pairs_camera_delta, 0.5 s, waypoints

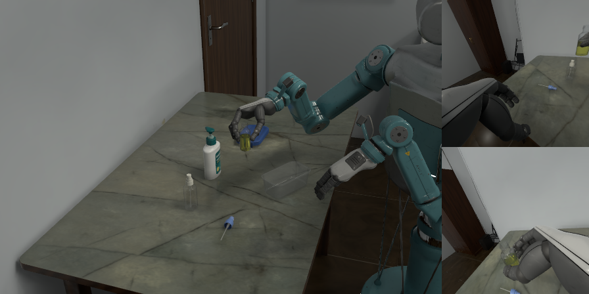R 68 -31 1384, -20 85 -49, -96 -9 25, 25, tips 15 26 124, 21 65 126, 4 66 124. L 278 105 1275, -27 62 74, 77 -32 55, 50, tips 15 -15 124, 21 -79 125, 4 -80 125. Camera 866, -4 -89 -46

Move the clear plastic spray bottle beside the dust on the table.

R: position x=+72 y=+79 z=-49 rotation rx=-0.1 ry=-0.7 rz=-0.6 grip=-15 thumb thumb_x=+1 thumb_y=+15 thumb_z=-4 index index_x=+0 index_y=-11 index_z=-3 middle middle_x=+0 middle_y=-4 middle_z=-1 | L: position x=+0 y=+1 z=+0 rotation rx=+0.0 ry=+0.1 rz=-0.2 grip=+1 thumb thumb_x=+1 thumb_y=+1 thumb_z=+1 index index_x=+0 index_y=+0 index_z=+0 middle middle_x=+0 middle_y=+0 middle_z=+1
